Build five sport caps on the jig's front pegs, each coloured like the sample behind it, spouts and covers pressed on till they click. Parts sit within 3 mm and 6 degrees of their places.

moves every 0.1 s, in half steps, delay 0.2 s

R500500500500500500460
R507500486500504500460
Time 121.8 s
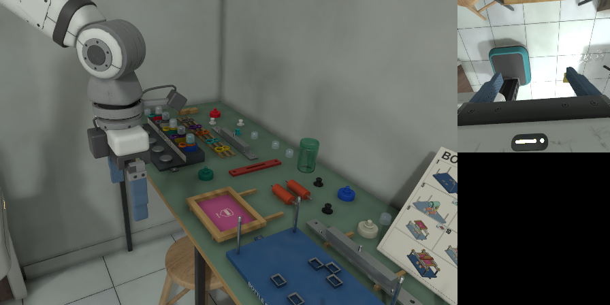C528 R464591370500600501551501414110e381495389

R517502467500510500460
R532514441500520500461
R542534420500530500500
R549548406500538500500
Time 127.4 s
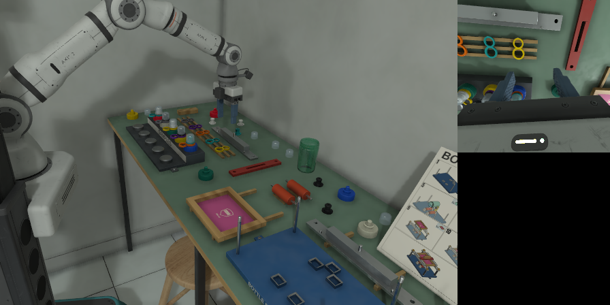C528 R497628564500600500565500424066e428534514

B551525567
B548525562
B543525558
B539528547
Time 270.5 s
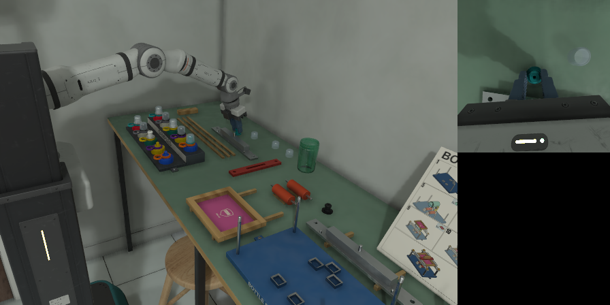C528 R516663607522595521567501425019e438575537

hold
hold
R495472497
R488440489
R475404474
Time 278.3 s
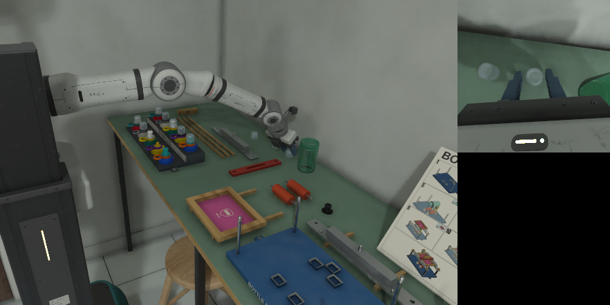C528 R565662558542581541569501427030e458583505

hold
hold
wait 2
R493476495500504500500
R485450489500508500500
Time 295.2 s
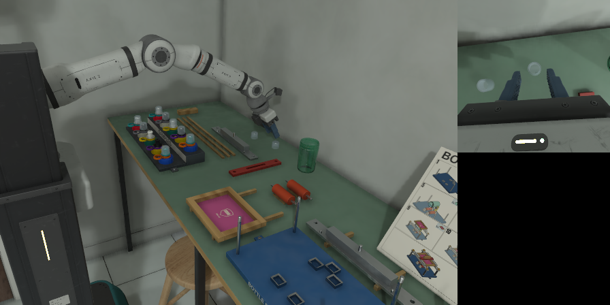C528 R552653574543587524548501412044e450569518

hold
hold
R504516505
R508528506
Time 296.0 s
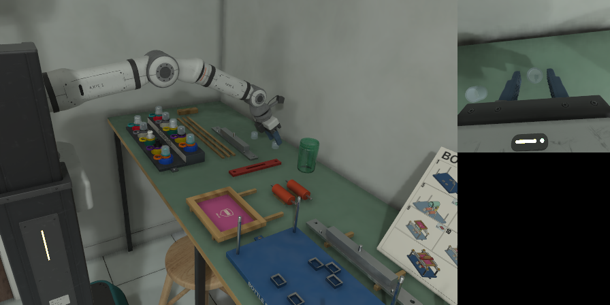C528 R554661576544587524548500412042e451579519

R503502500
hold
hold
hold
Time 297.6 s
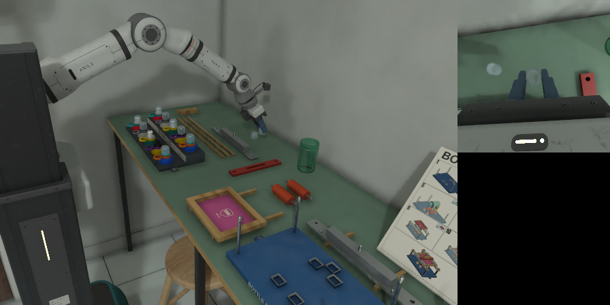C528 R534643571545586522543500410025e438541516

R370466474498512501500
R367472474500512503500
R366476472500512503500
R366480472500512503500
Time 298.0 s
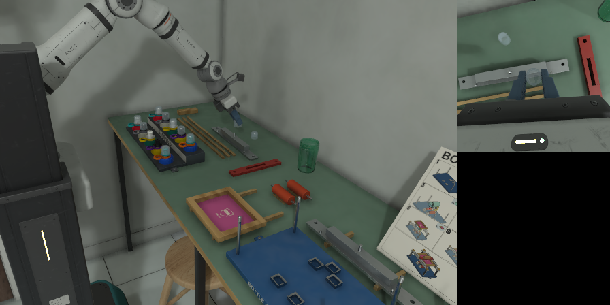C528 R509635565547586518536500407025e422522513

R366486472500512503500
R366494472498512501500
R365500471498512501500
R365506471498510501500
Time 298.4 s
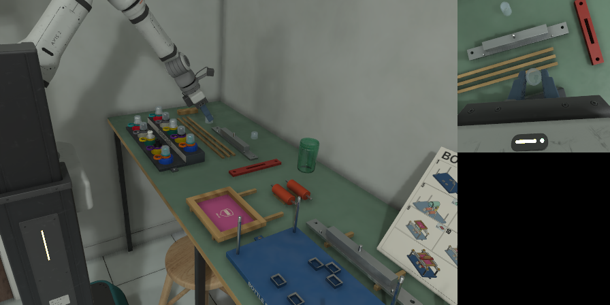C528 R482631560548587515528501404025e406509510

R367516471498510501500
R374532473498510501500
R388548477498510501500
R422556483
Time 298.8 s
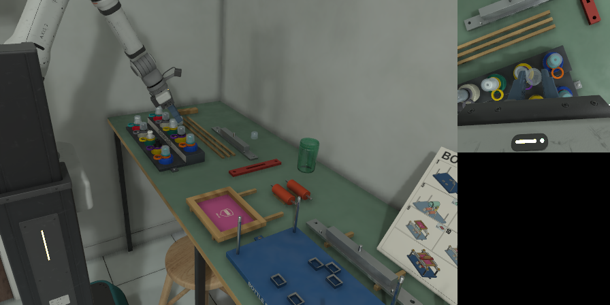C528 R455632555549586511521500402025e393504509

R458554488498504501500
R486536496
R497514500
hold
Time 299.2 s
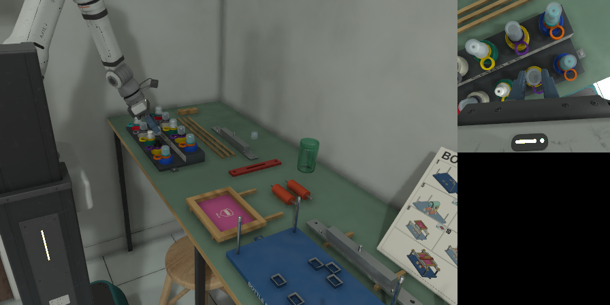C528 R441643552549587509517500402025e392507516

R500498500
R501502502
R505512503
R508522506
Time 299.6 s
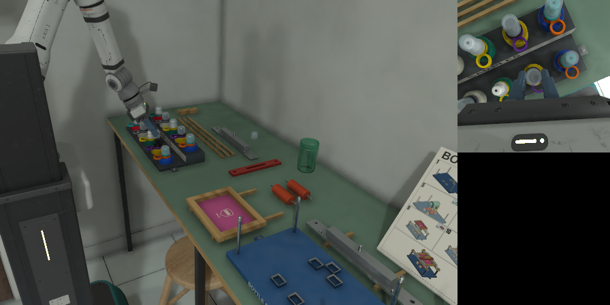C528 R441644552549587509517500401025e392507516

R508528506
R503528503
R500526500
R499524498
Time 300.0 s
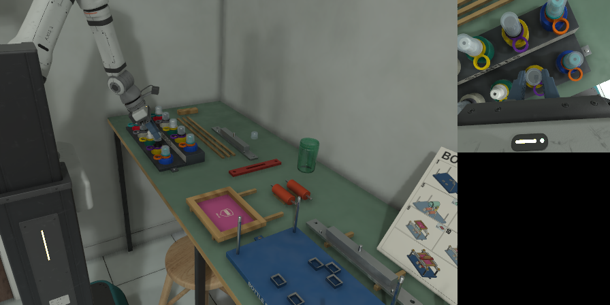C528 R443648554549587509517500401027e396511521

R500522500
R500526500
hold
R500520500
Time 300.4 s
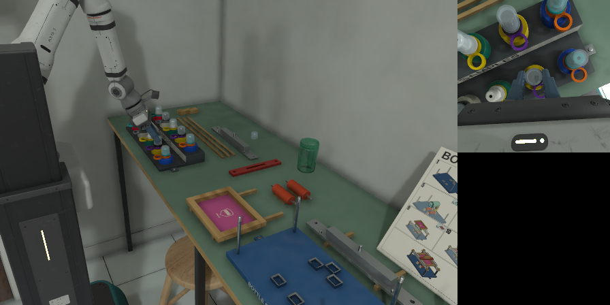C528 R442651553550586509517500401028e397513523

hold
hold
R500510500
R500504500500500506510
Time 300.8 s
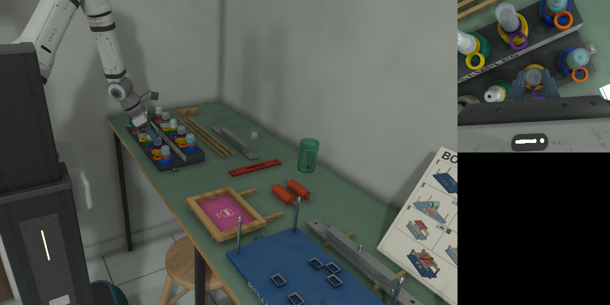C528 R442652553551585509517501401028e397513524

R500502500498500504509
hold
hold
R503494500
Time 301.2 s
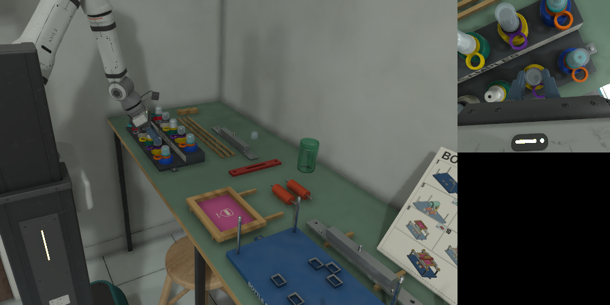C528 R442652553550586509517500401034e397513523

R503470500
R510444505501498502507
R535428520501492502500
R571428537501488502500
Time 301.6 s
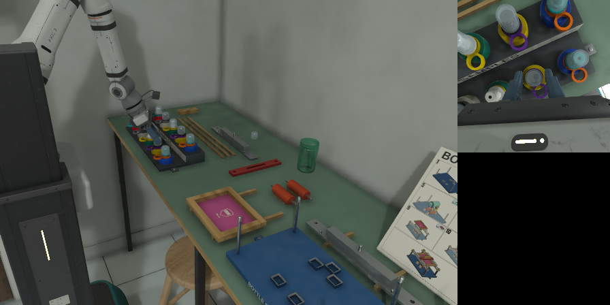C528 R443648554549587509517500402037e395509519

R600446552500486500500
R615464557500484500500
R620480560500484500500
R623488561500482500500
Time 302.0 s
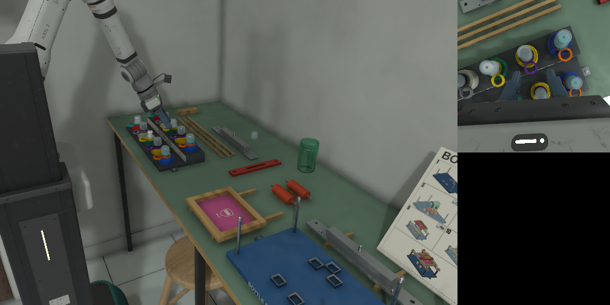C528 R458636561547587512525500403044e399508513

R622498559500482500500
R622504559500480500500
R622510556499480498500
R620516558499480498500
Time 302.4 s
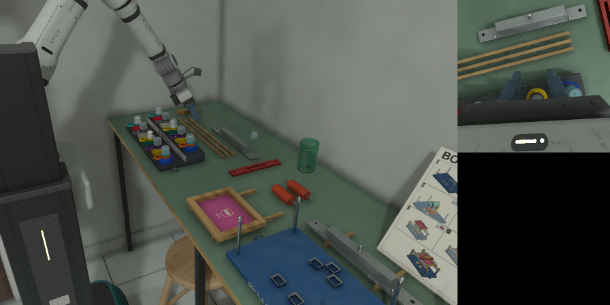C528 R482634572544588518536501407044e412517517

R620524558497482500500
R617532557498482501500
R612540554498484501500
R604544551500486500500
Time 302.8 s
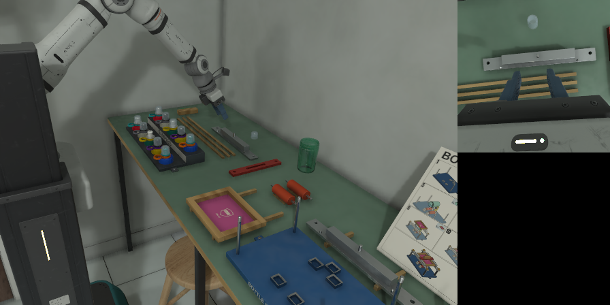C528 R507637583541589522548500412044e427533523

R590552547500488500500
R576558540500488500500
R554558530
R533552520499494498500
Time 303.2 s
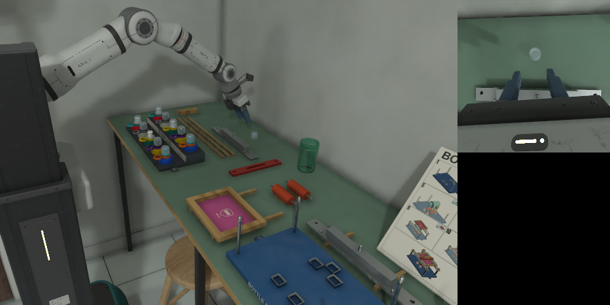C528 R527646593537589526557501418044e439556528

R512532511
hold
hold
hold
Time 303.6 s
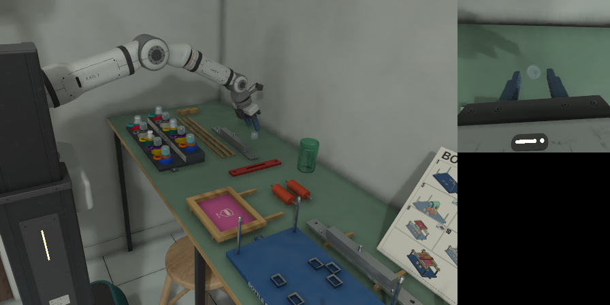C528 R533655597536589527560500420044e442567529

R503514503
R504528507
R506540508
R505536506500500500476
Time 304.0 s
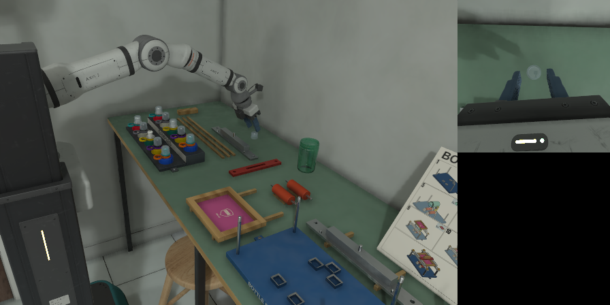C528 R533656597537589527560500420044e442570530

R504524502
R503510503
R501504502
hold
